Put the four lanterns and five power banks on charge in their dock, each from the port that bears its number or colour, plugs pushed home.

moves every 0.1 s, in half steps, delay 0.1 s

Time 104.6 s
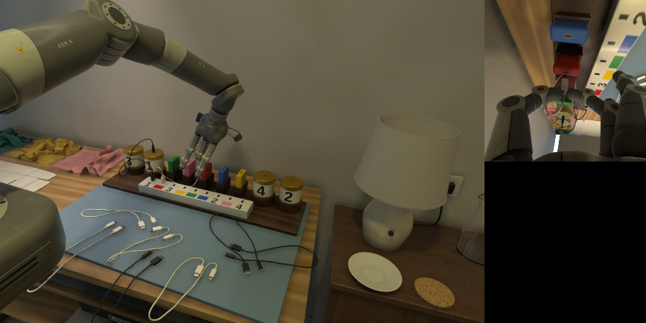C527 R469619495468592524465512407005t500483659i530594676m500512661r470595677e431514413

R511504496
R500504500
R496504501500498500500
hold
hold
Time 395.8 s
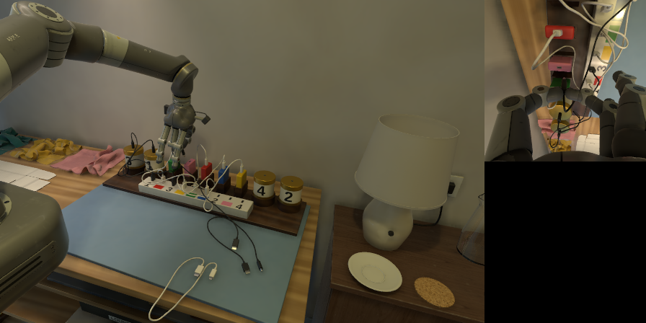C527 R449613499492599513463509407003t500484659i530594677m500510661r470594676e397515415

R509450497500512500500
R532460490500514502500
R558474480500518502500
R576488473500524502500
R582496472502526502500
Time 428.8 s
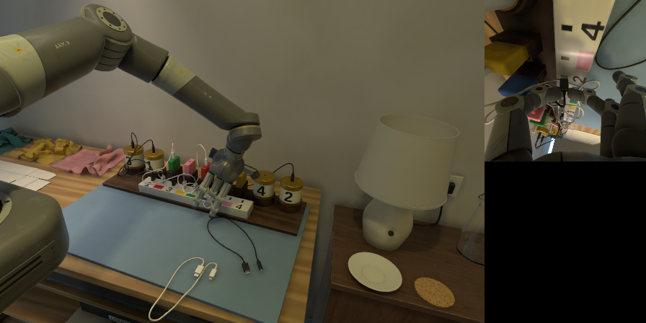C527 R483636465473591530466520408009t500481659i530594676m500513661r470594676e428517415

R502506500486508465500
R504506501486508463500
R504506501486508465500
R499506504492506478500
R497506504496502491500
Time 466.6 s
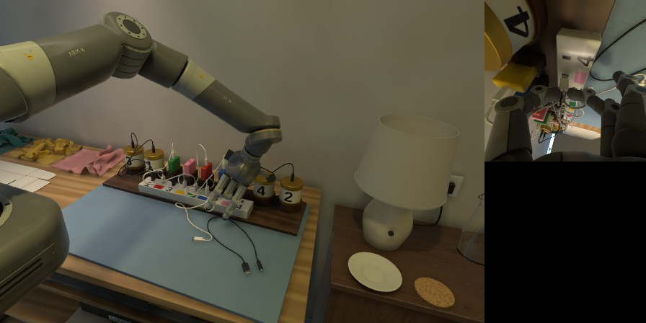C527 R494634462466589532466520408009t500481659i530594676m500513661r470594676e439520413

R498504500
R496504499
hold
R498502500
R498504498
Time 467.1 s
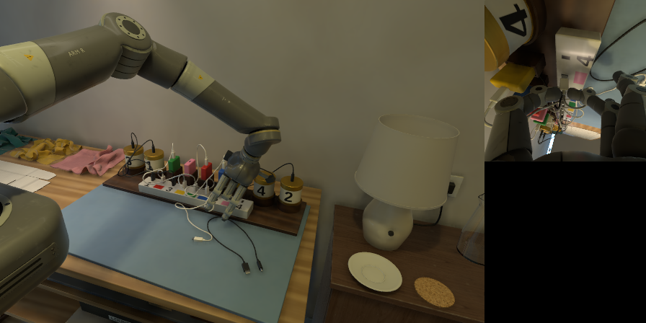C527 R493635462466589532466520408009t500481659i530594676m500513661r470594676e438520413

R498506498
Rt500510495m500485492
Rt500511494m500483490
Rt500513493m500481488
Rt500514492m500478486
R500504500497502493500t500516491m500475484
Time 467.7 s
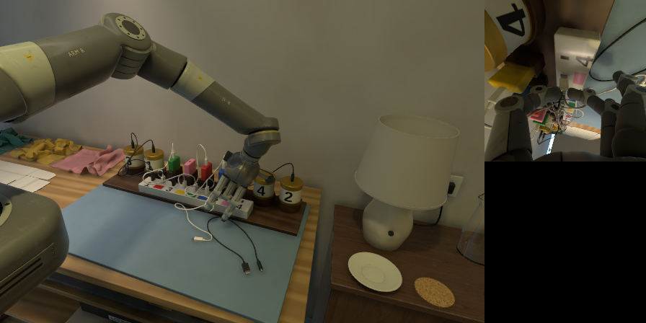C527 R493636461466589532466520408009t500481658i530594676m500513661r470594676e438520413

R500506498491504480500
R498506500489506472500
R498506502488508467500e405514518
R504506501486508465500
R506506501484508463500
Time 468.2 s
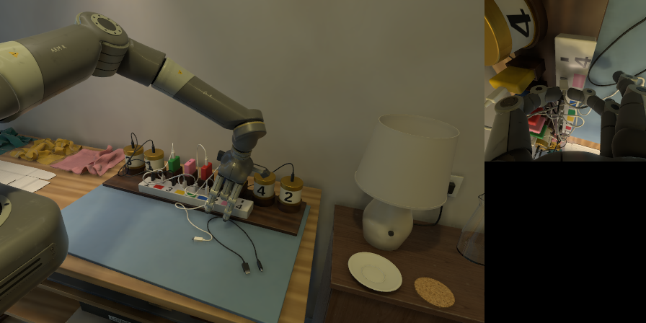C527 R493636461485595527466520408009t500481659i530594676m500513661r470594676e423520416

R504506503489506472500
R497506506495504485500
hold
R500508502
hold
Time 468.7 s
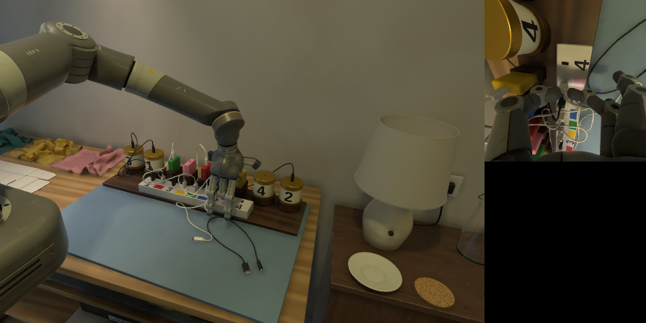C527 R494636461505598520466520408009t500481659i530594676m500513661r470594676e408525417

hold
hold
R499512504t500522485i500501500m500468476r500501500
R499516504t500524484m500465473
R497520504t500524483m500465472
R497524504502500500500i500499501r500499500
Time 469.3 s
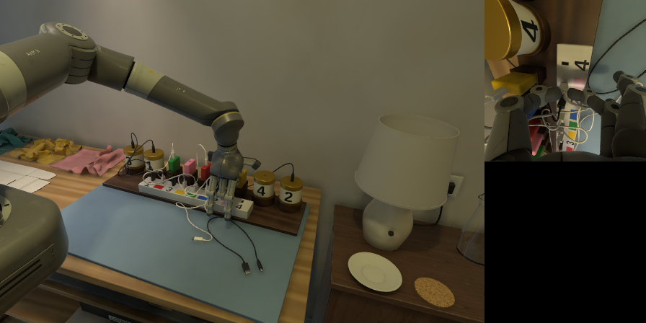C527 R494636462506598520466520408009t500481659i530595676m500513661r470595676e408525417

R497528504m500464472
R497530506500500500500
R497532508
R498532510
R497528506
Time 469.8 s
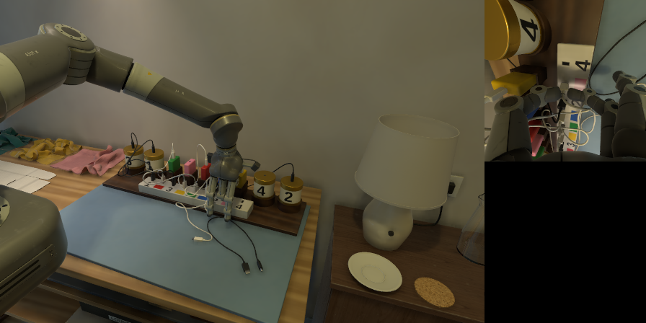C527 R494638462506597522466523409009t500481658i530594676m500513660r470594676e408526417

R491526503
R493526503
R496526501
R500528498
R505528497
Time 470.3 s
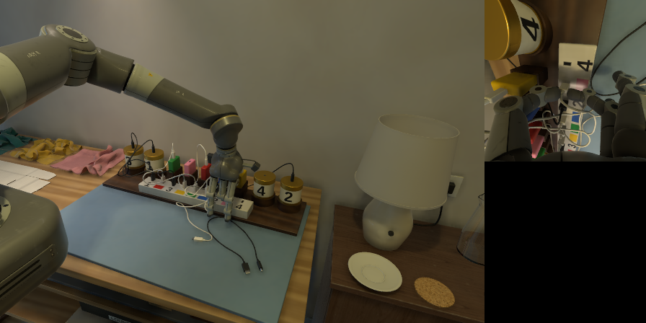C527 R494638463507597522466523409009t500480659i530594677m500513659r470594676e408526417

hold
R504528499
hold
R505528497
Rt500525484m500466475
R504520499t500519488i500508496m500474483r500508497
R502514498t500506495i500519490m500493495r500517491
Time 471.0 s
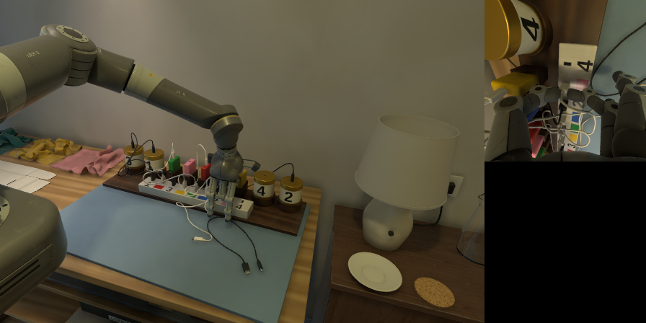C527 R494638463506597522466523409009t500480659i530595676m500513659r470595676e408526417

R500506500t500497499i500523486m500507500r500522487
R500498500t500496499i500520486m500509501r500520486
R511488496t500496500i500514489m500511502r500514489
R522478490m500505502r500509493
R528474489
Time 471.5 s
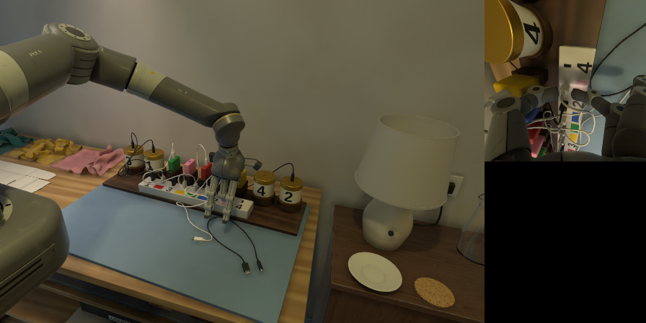C527 R496637462506598521466521409021t500477658i530623659m500521660r470621659e409525417

R530470491t500500501
R519470493m500499500
R507474495
R502486498
hold
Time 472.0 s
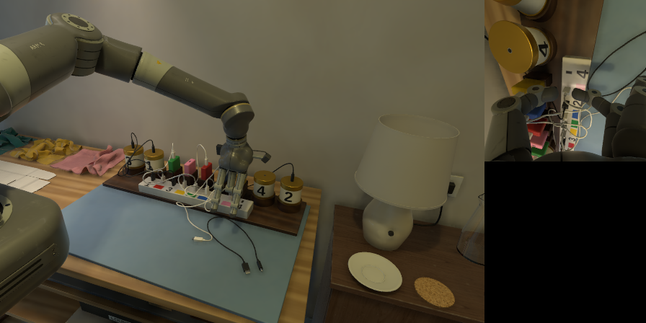C527 R501629460506598521466522409022t500476658i530624658m500521660r470625657e412520417

hold
R500500500
hold
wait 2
R501482496
R501462492
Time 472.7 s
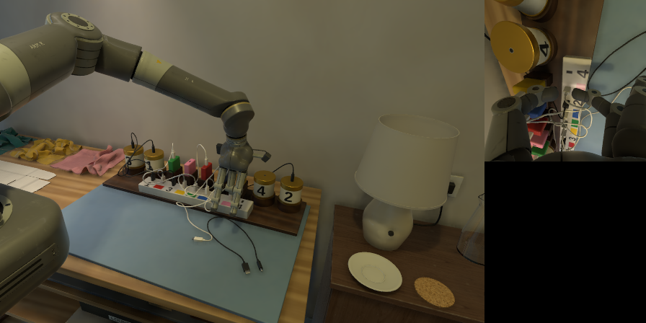C527 R501629460506598521466521409022t500476658i530624658m500521660r470625657e412520417

R500440486
R500424478e483456491
R500418465492508501500
R503420450483518503500
R504440430477526502500
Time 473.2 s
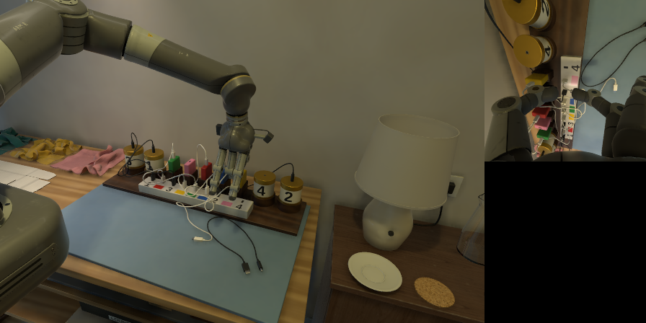C527 R501609453507598517462518409022t500476658i530624658m500521660r470625657e408509414

R508464410473532501500
R507490402472536499500
R507506402468538496500e488530508
R505514401467540494500
R505522403467540492500
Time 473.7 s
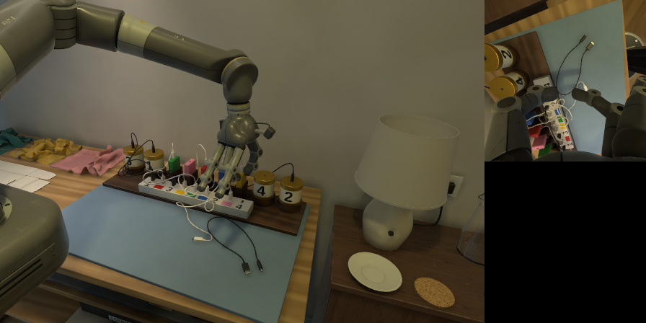C527 R503603428509599489434498425022t500476658i530624658m500521660r470625657e405507414

R506540412468538488500
R506562422468538486500
R504582446470534485500
R504596468472530485500e510600510
R501602482478524486500
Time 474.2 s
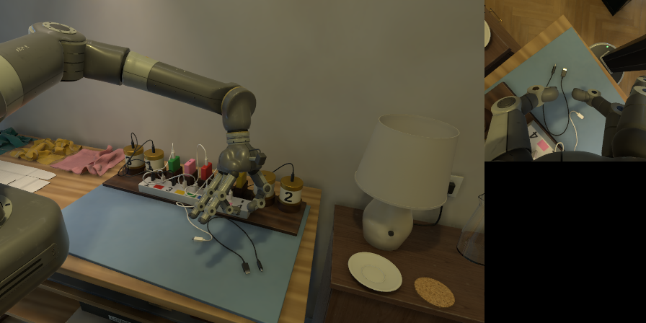C527 R505619407511590458411490455022t500476658i530624658m500521660r470625657e404524417

R502598490484518489500
R499580494491510494500
R499562494
R500540498
R500524500
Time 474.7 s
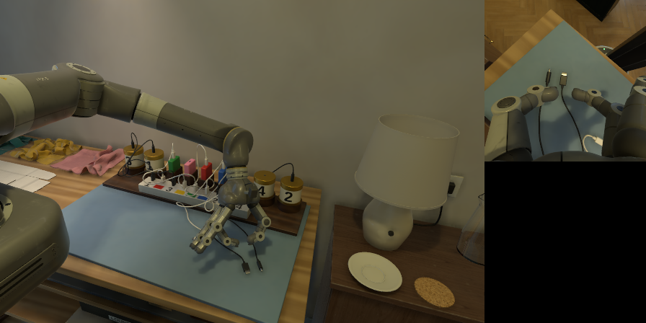C527 R505641404511584447406492467022t500476658i530624658m500521660r470625657e409544417

hold
R500502498
hold
hold
hold
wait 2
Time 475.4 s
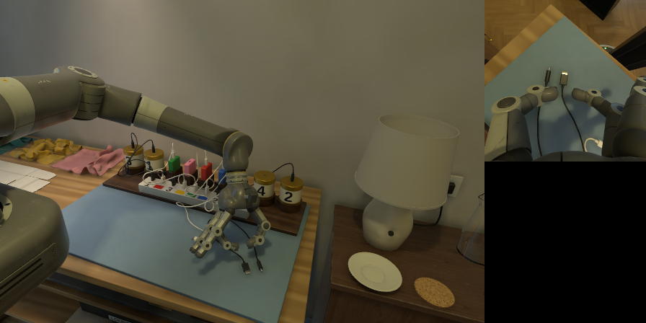C527 R505643404512585448406492466022t500476658i530624658m500521660r470625657e409546417

R501512494
R502526490
R504532489e503526496
R504532489
R503526492
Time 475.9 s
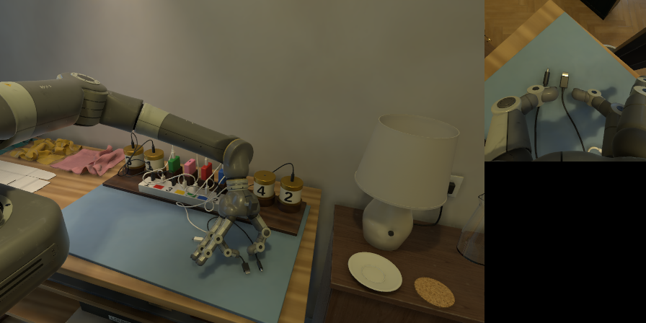C527 R505649402512584448406492466022t500476658i530624658m500521660r470625657e410549417

R501520496
R500516498
R500514500
hold
hold
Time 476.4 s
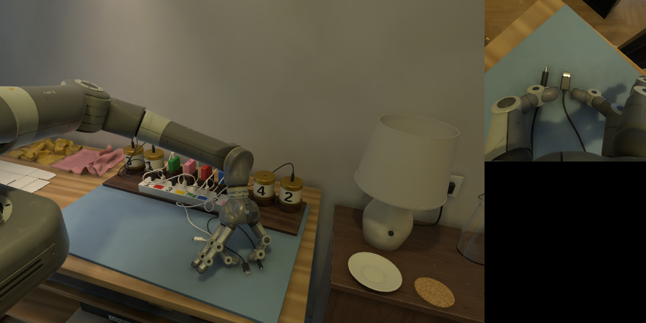C527 R506653401512585448406492466021t500477658i530624658m500521660r470625657e411553416

R498502498500502500500t500500499
hold
Rr500502498
hold
Rt500499501
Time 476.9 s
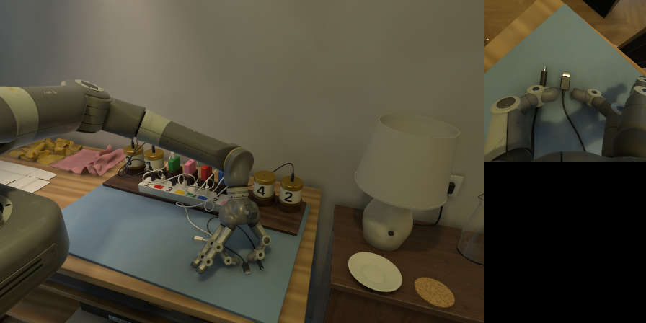C527 R506654401511585448406492467021t500477657i530624658m500521660r470625656e411553416

Rr500499500
hold
Rr500498502
Rr500497502
Rr500498501
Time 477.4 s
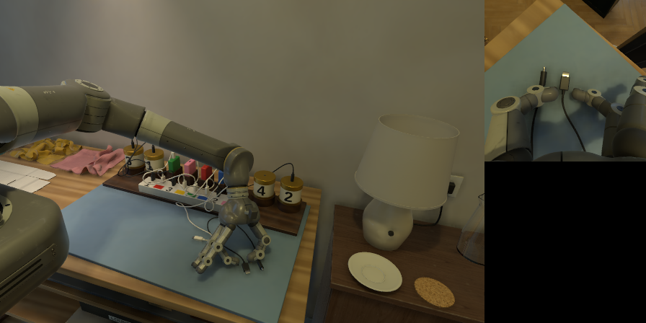C527 R505653401511585448406492467022t500476658i530624658m500521660r470623659e411553416

R502502498r500501499
Rr500503497
Rr500502498
Rt500500501r500502498
Rr500501500
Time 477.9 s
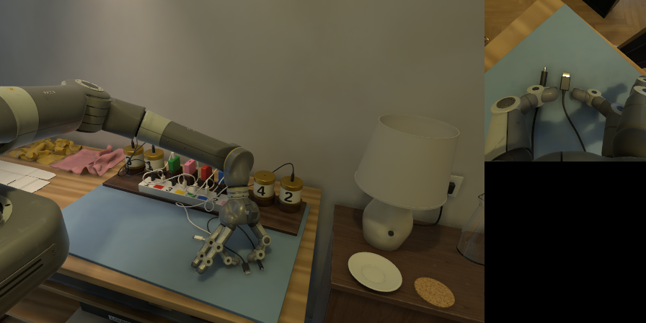C527 R506654401511585448406492467021t500476658i530624658m500521660r470625656e411553416

Rr500500501
Rt500505501m500495500
Rt500505500
Rm500495500
Rt500504500m500495500
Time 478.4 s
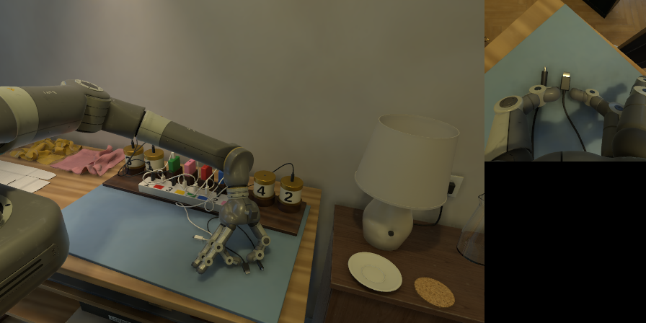C527 R506654401512585448406493467014t500480658i530624658m500517660r470624657e411553416

R500502498t500503500m500495500
Rt500504500m500495500
Rt500501499i500500499m500496498
Rt500505496i500497502m500490494r500497502
Rt500509494i500494505m500484491r500493506
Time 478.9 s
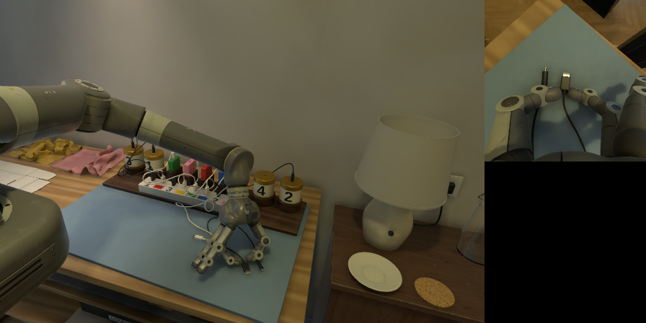C527 R506653401511585448406492467010t500482659i530622659m500515661r470624658e411553416

Ri500493505m500484491r500490508
Ri500494504r500489509
Rt500510494i500496503r500489508
Ri500499500r500490508
Ri500501499
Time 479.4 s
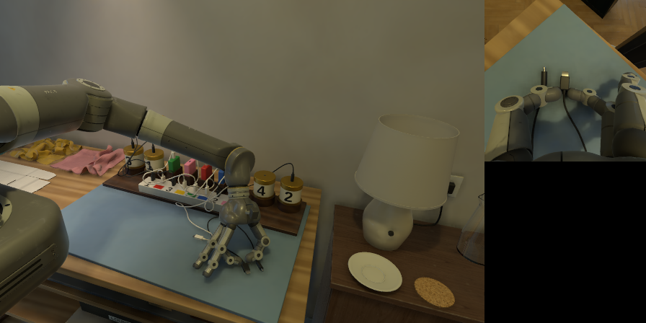C527 R505653401510585448406490467009t500481659i530607671m500514661r470619662e412552416

Rr500492506
Rr500491507
R502502498
R502492498
R502480498r500490507
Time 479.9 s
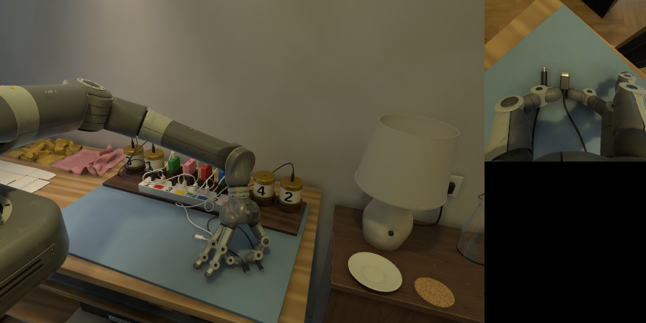C527 R505653401510585448406490467009t500481659i530603673m500514661r470617664e412552416

R502468500
R500462502t500509495m500486493
R500462502t500506496i500504497m500490495r500495503
R502468500t500505497m500492496r500494503
R502476500
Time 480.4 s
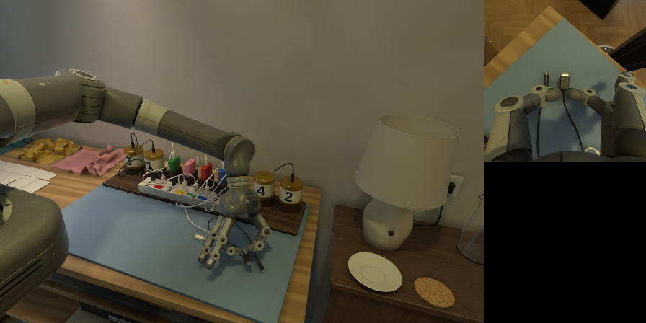C527 R506644401511585448406492467009t500481659i530602674m500514661r470606671e410547417

R500486498r500496502
Rr500495502
R500498500
Rr500495502
Rr500496502
R498496500
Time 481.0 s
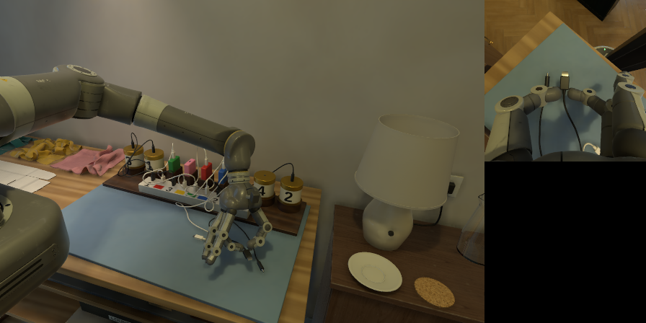C527 R506641401511585448406492467009t500481659i530601674m500514661r470597675e409545417

R497480504502498502500
R497460506503496505500
R495438507505494507500
R494422511506492509500
R491410517510490512500t500506497i500507496m500491495
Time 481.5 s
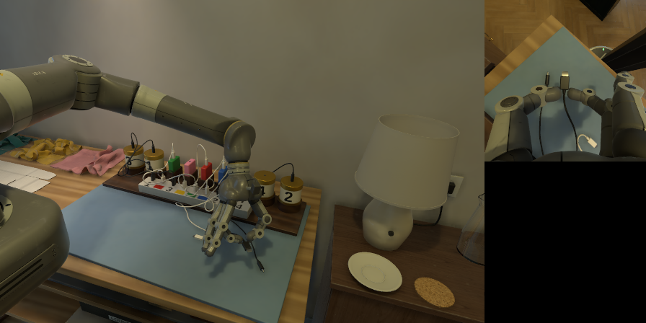C527 R505633402510586450407490464009t500481659i530601674m500514661r470594677e408538418

R486406522512490514500t500507496m500490494
R478410535512488514500m500488494
R468424551514486515500t500508495m500487492
R459448568515484517500t500509495m500485492
R453468579515484517500t500510494m500484491
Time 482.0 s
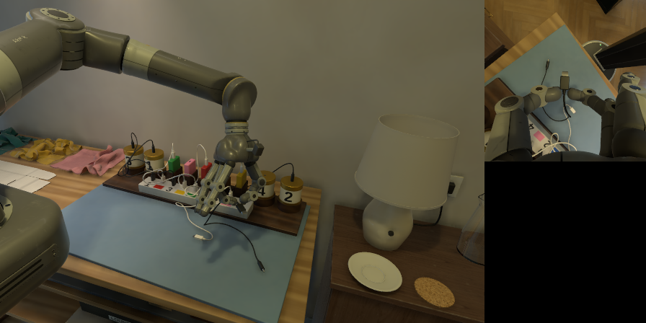C527 R499609411504592462414484452009t500481659i530606671m500514661r470594677e405516416

R451484583517482517500e493466495
R448492584519482518500t500509495m500486492
R448498584520482516500t500510494m500485491
R448498584522480516500m500484491
R448494586523480516500
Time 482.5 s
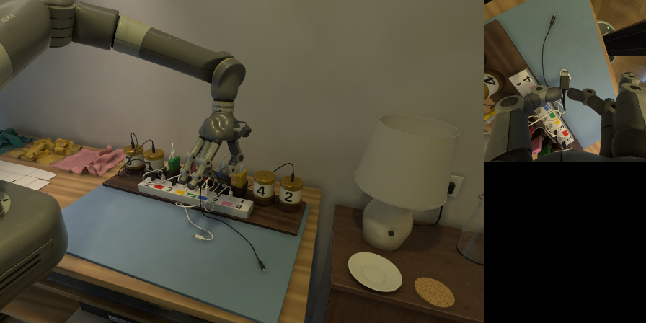C527 R485604434494597477426480435009t500481659i530607671m500514661r470594677e403506413

R448494586522482514500
R448494586522482512500
R448496584522480512500
R448496584522480512500
R449496582522482512500e502500500
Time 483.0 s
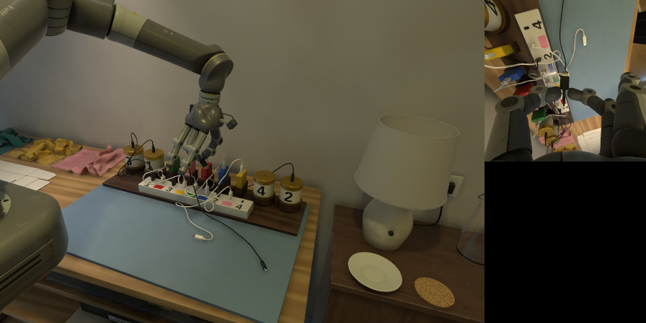C527 R470603459484599495443487419009t500481659i530607671m500514661r470594677e403500412

R450494585523484510500
R448496584521484508500
R448498584521486508500
R450506585519488507500
R453522581517488505500
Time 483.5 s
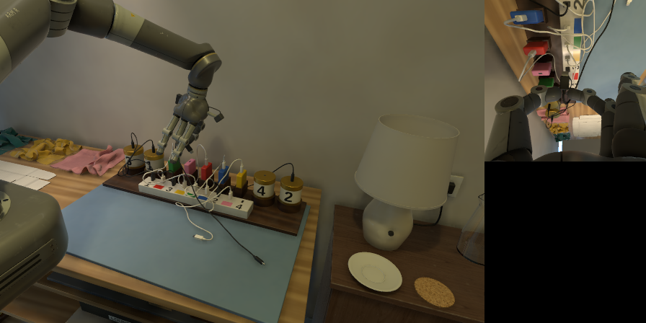C527 R455602483475596511458499409009t500481659i530607671m500514661r470594677e404501412

R456542573516490503500
R467568551510494502500
R480582531506498501500
R495568515504500501500
R501544504
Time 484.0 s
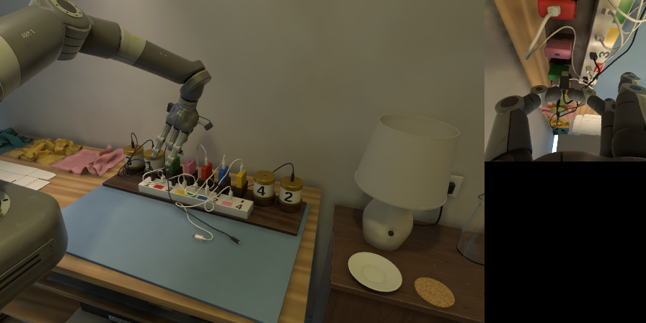C527 R444615500471594518465508406009t500481659i530607671m500514661r470594677e407514416

R502526498
R505518495t500507496m500488494
R511512496t500505497i500501499m500492495r500499500
R515510495
R518504493
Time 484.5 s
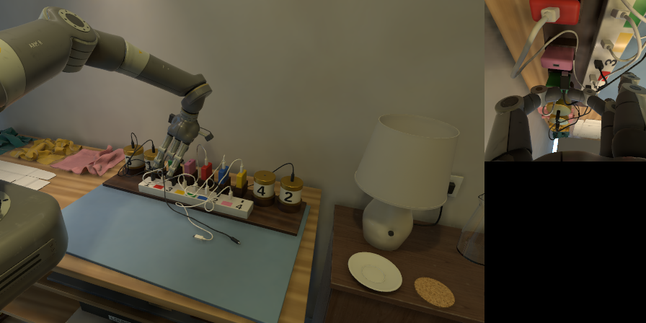C527 R445623500471594519465509407009t500481659i530606671m500514661r470594677e409518417

R518500493r500501500e506506501
R515498495
R509500496
hold
R501496496
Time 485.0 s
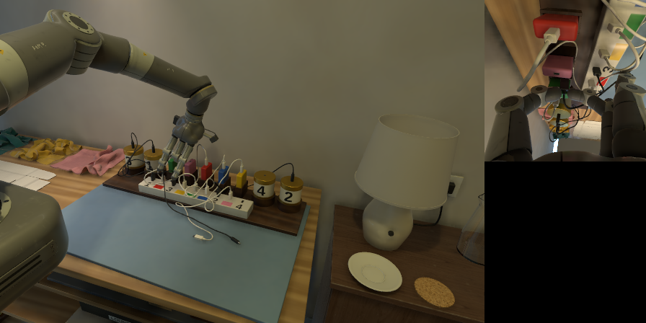C527 R449624499471594520465509407009t500481659i530603673m500514661r470594677e410519417

R496482491
R493468484
R489456480
R492454474502500500500
R504454468
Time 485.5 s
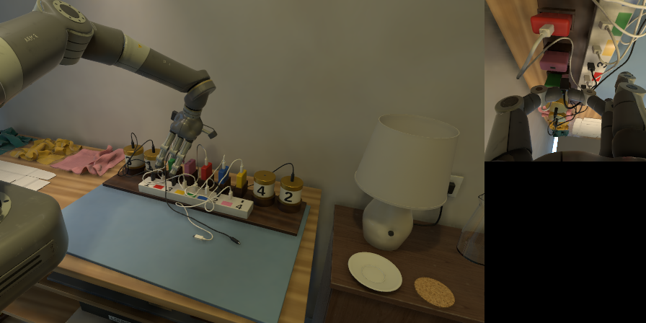C527 R448618496471594520465509407009t500481659i530603673m500514661r470594677e407513415

R523458460500498498500
R549474452502498498500
R572490448m500492496
R584498448502500500500e538496501
R586500450504500499500e540500501
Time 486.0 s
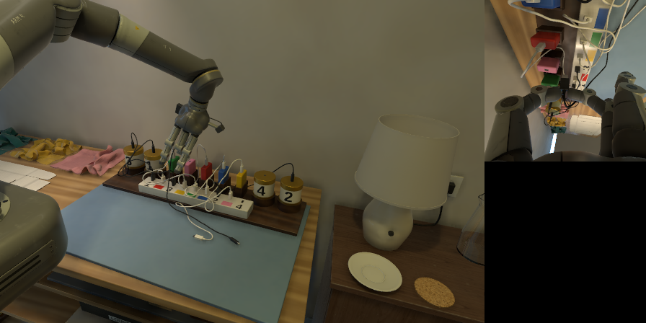C527 R457609484472593522466512407009t500481659i530603673m500514661r470594677e407503413

R582500450e543500500
R582498448502500498500t500506497m500491496
R584498448504500499500m500492496
R582500448504500499500m500491496
R582500448502500498500m500492496
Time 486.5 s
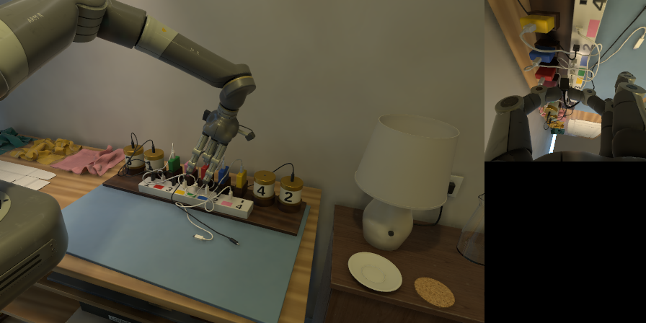C527 R481609470473593526466516407009t500481659i530603673m500514661r470594677e420503413

R578502451502502498500t500505497
R564518461502502498500
R545536474502500498500
R523546488e517534505
R506550499502500498500e504538509
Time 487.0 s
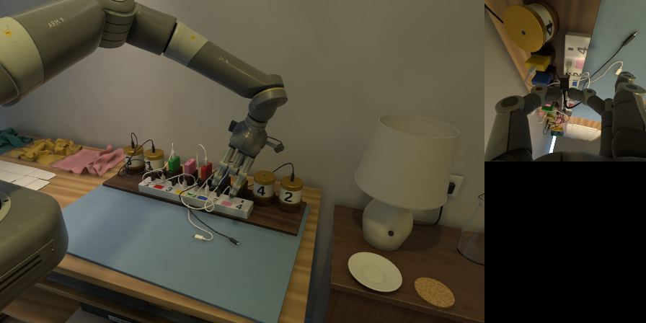C527 R500613458474592528466518408009t500482659i530603673m500514661r470594677e434506411

R500552502t500506497m500491495
R500550500t500505497
R500550502
R500546502
R500532500
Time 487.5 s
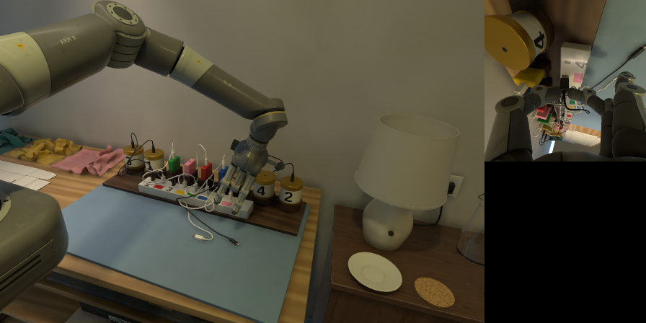C527 R501627458474592529466519408009t500481659i530603673m500514661r470594677e436516413

R500520500
R500508500
hold
hold
hold
